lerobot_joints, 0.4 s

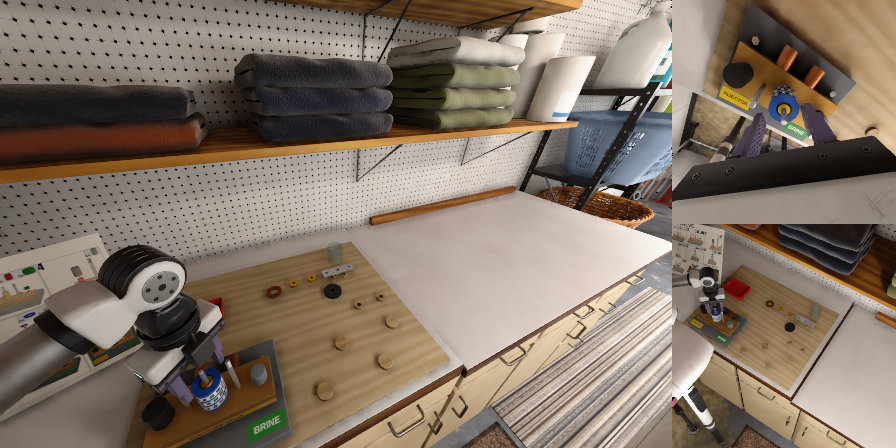R joints -90 100 66 136 66 98 84, 524 99 142, 0 0 -100, 71 -70 0, 54. Torso joints 675. Base. Camera 253 -35 557, 79 -33 -51, -39 -92 0
{"j1.pos": -89.6, "j2.pos": 100.3, "j3.pos": 66.4, "j4.pos": 136.3, "j5.pos": 65.7, "j6.pos": 98.4, "j7.pos": 83.8, "grip.pos": 49, "t1.pos": 675.2, "forward.pos": 0.0, "left.pos": 0.0, "turn_left.pos": 0.0}

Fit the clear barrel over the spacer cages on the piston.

{"j1.pos": -87.7, "j2.pos": 109.2, "j3.pos": 60.7, "j4.pos": 128.7, "j5.pos": 56.0, "j6.pos": 98.8, "j7.pos": 85.7, "grip.pos": 71, "t1.pos": 675.1, "forward.pos": -0.1, "left.pos": 0.0, "turn_left.pos": 0.0}
